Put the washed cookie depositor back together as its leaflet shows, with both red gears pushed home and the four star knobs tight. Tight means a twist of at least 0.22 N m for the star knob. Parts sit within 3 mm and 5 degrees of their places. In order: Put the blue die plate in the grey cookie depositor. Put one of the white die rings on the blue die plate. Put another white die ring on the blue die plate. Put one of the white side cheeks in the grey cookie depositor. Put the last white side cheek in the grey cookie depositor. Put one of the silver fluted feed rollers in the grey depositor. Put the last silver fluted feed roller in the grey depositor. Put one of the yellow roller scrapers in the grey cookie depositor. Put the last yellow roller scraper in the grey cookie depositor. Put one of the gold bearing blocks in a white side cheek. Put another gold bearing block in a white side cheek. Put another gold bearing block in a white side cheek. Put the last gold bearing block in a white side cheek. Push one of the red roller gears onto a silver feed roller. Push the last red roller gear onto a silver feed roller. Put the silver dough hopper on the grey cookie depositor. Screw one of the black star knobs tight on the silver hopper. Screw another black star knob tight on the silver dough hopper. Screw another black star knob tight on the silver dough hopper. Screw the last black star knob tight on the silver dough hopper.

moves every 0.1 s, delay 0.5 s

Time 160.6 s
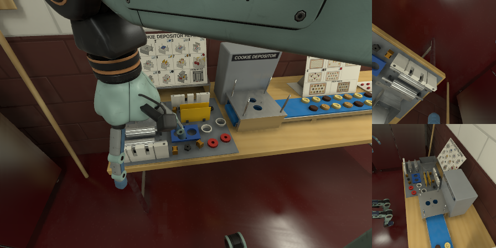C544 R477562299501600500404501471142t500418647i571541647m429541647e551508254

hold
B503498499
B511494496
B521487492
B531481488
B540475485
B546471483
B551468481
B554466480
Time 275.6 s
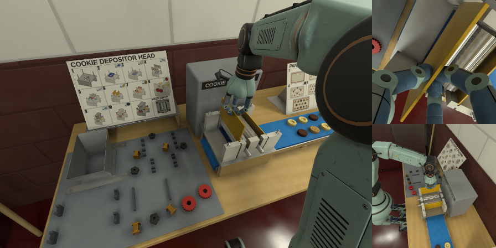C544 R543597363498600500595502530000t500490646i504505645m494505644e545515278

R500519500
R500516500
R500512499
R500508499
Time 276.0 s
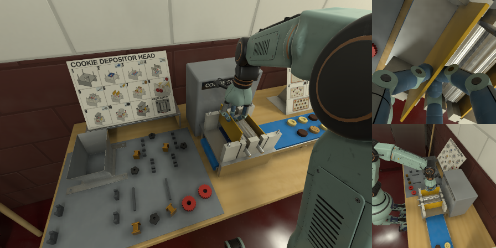C544 R543606363498600500595502530000t500490646i504505645m494505644e545516281

R500505500
hold
hold
hold
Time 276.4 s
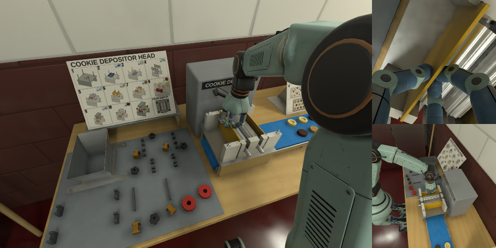C544 R543615363498600500595502530000t500491646i504505645m494505644e545517283

R500500500t500511495i489492493m511493493
Rt500501500i499500500m501500500
Rt500498500i502501500m498501500
Rt500497499i502501499
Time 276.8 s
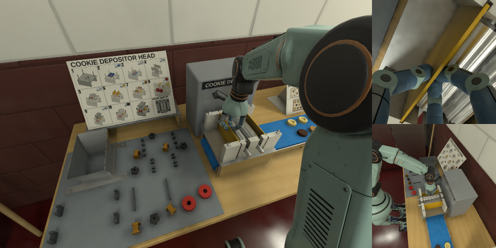C544 R543617363498600500595502530000t500491646i504505645m494505644e545518284

hold
hold
R500496500t500501500i501500500
R500490500
R500486500
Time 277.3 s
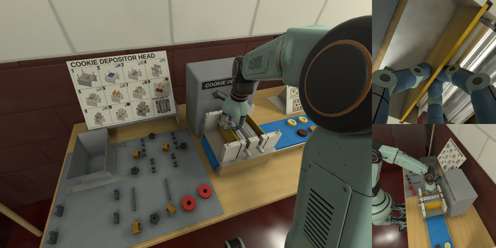C544 R543617363498600500595502530004t500488646i506506646m492506645e545518284

R500484500
R500487500t500499500i503501500
R500494500i504501500m498501501
Rt500498501i504501501m497501502
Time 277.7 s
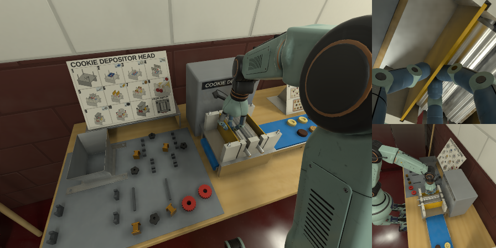C544 R543616363498600500595502530006t500487645i507507645m491506645e545518284

Ri503500501
Rm497501501
R498498500500496500500t500487500i512506500m488507500
R494493500500488500500t500475500i522512500m478512500
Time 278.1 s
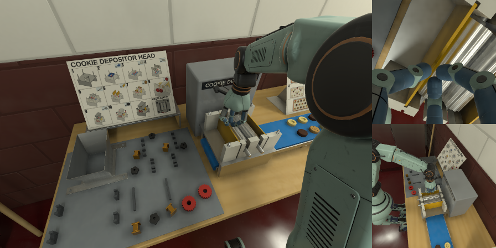C544 R543610363498600500595502530007t500487646i509507645m491506644e545517282

R490490500500480499500t500471500i526515500m474515500
R487491500501473498500
R485493500500469498500t500490500m489506500
R483495500500467499500
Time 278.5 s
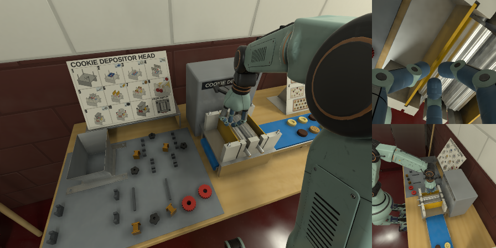C544 R543610363498600500595502531012t500486646i512507646m488507646e545517281

R482498500500466499500
R482500499500466499500
R482502499499467499500
R481503499499467499500
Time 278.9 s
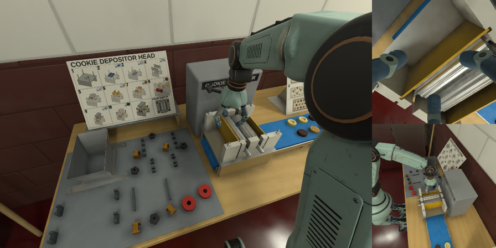C544 R539606363500600500580500560070t500456647i537522647m463522646e544516281

R480505500499467499500
R479507500499467499500
R478508499499467499500
R478509499499467499500
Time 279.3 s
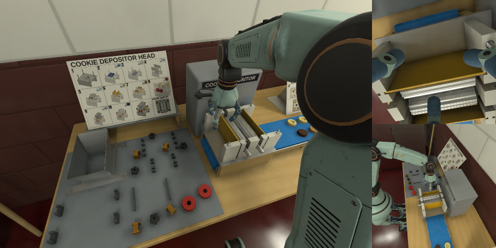C544 R531606363501600500540500592075t500454647i539523646m461523646e542516281

R478510500499466499500
R478511500499467499500
R478511499499467499500
R477512499498466499500
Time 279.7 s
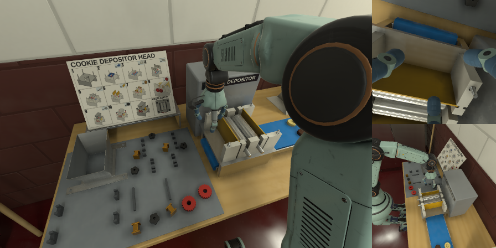C544 R522608363503600499490501600075t500454647i539523646m461523646e540518282

R476514500498467499500
R477514500498467499500
R477514500498466499500
R477515500498466499500
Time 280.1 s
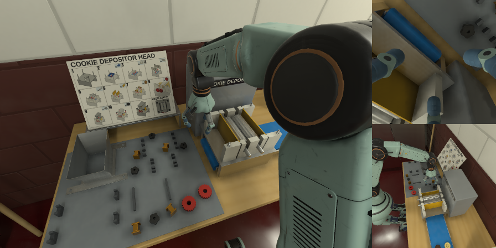C544 R513612362505600499443503582075t500454647i539523646m461523646e536520285

R477516500498467499500
R477516500497467499500
R478516500497467499500
R479516500497467499500
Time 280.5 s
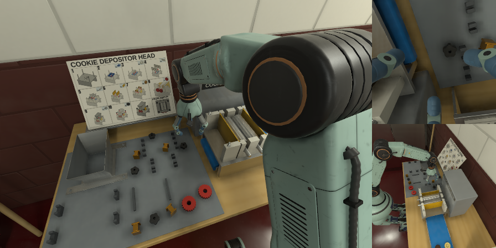C544 R503618362507600499410507543075t500454647i539523646m461523646e532523289

R479516501497466499500
R479516501497466499500
R481516501496467499500
R482516501496467499500
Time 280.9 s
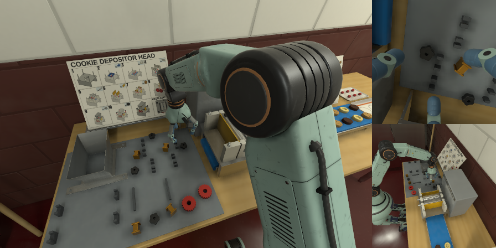C544 R493625362509600499401509494075t500454647i539523646m461523646e526527293

R483516501496467500500
R484515501496467500500
R487514501496468499500
R490512502497470499500
